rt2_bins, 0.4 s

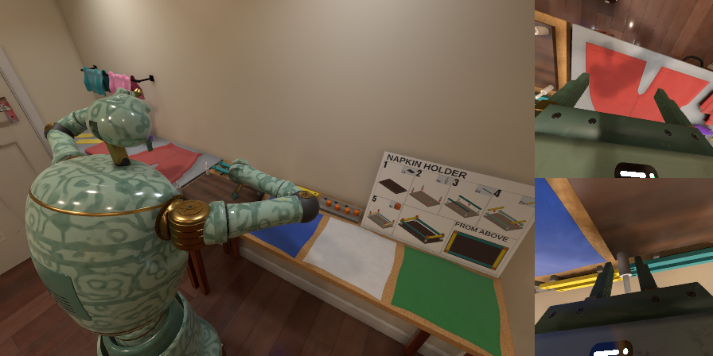R 561 -184 42, 60 -3 -80, 6 100 0, 36. L 433 355 189, 0 0 -100, 0 100 0, 110. Base. Camera -167 -610 687, 73 39 -57, 47 -88 0

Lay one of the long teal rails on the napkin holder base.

0 118 129 141 128 127 128 171 128 128 128 128 128 128 0 128 128 128
